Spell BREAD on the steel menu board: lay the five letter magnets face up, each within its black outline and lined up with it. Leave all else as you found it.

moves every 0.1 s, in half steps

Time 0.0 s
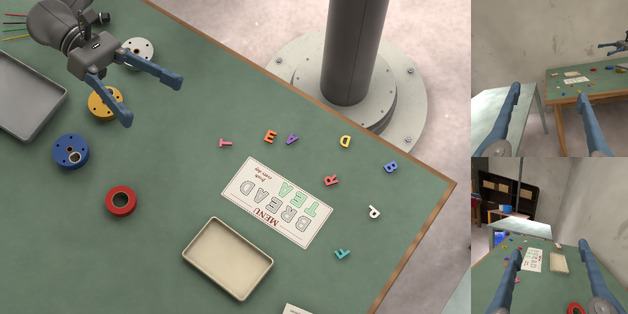C566 R455805408579507439446459426124e438816523 L621807450442507419424532557124e695810577

R500500500500500500460
R508502500503500504460
R523504502508500509460
R544510503513498514500
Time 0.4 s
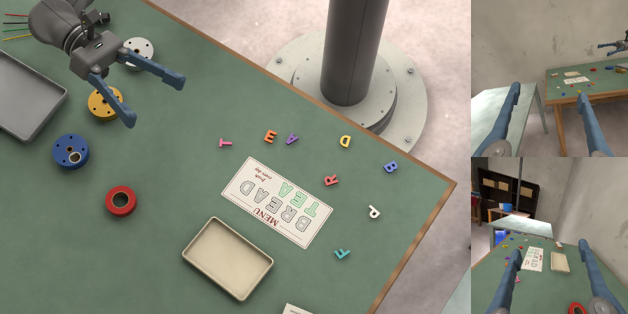C566 R457805408579510439447460425124e438816523 L621807450442507419424532557124e695810577

R564516503518498517500
R578522505520498516500
R587526505520498518500
R589530505520498518460
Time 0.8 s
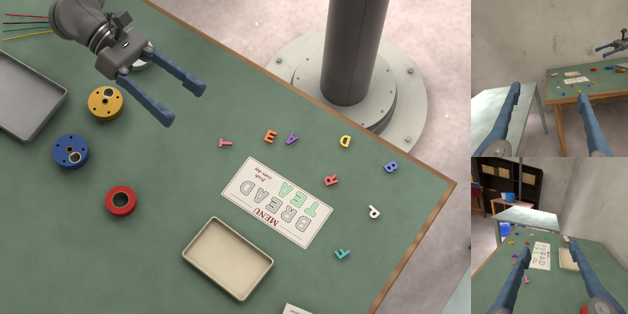C566 R470809409578525442452464420084e436814526 L621807450442507419424532557124e695810577

R589532507520498518460
R581536498520498518460
R566536485520498518460
R557538470520498518460
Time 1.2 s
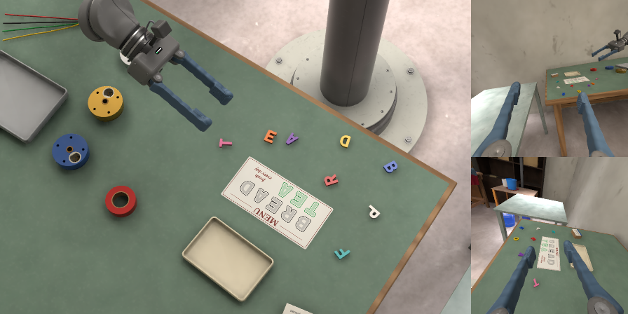C566 R483815407575539447456469416049e433810524 L621807450442507419424532557124e695810577

R552540463520498518472
R555542458520498520500
R559544458520498520500
R567546458520498520500
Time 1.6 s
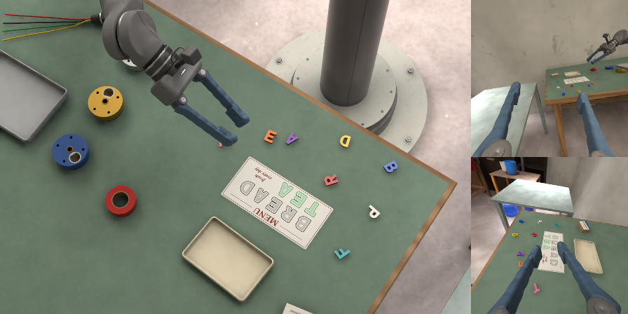C566 R492822400571553453461474412035e428803513 L621807450442507419424532557124e695810577

R575546458520498518500
R584548463520500518500
R591548467520500518500
R593546477518500519500
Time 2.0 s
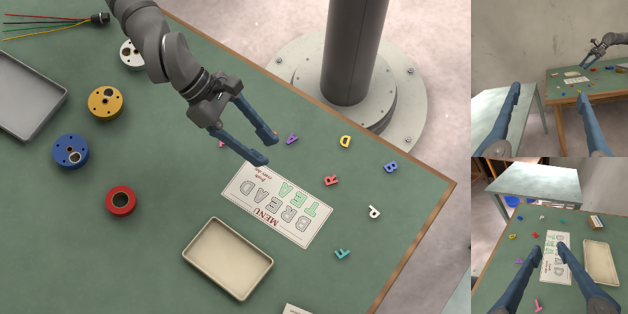C566 R506830394565565461464481409035e425794496 L621807450442507419424532557124e695810577

R590542490516500517500
R586538499515500515500e509430402
R580538510513500514500e518462417
R577536519513500514500e529504433
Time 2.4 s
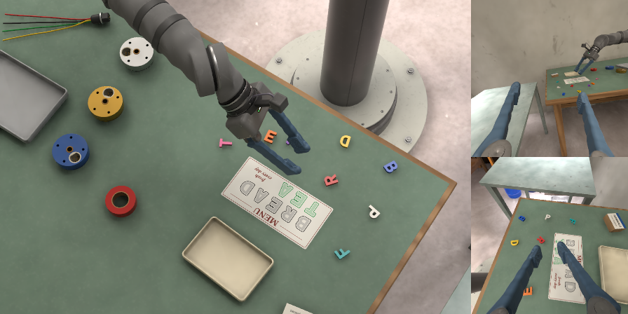C566 R520837394558574467465486407035e426783478 L621807450442507419424532557124e695810577

R578536525513500512500
R589540537515498513500
R600546549517498515500
R598546562518498519500
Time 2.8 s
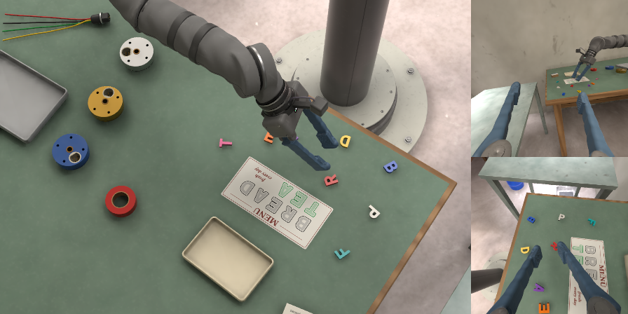C566 R535844400553581475467492406035e433792469 L621807450442507419424532557124e695810577

R587544568518498519500
R566536564518498519500
R546528556518500517500
R526518540513500512500
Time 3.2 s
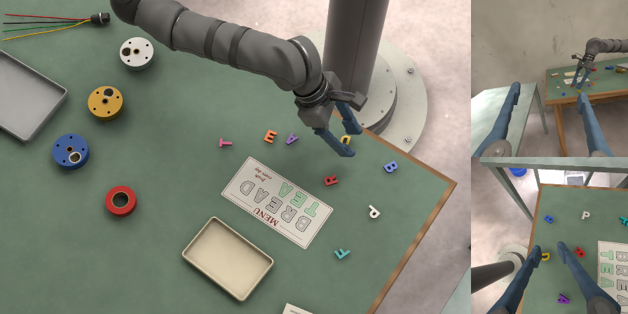C566 R546850410544588483468498405035e443801461 L621807450442507419424532557124e695810577

R513510524507500507500
hold
hold
hold
hold
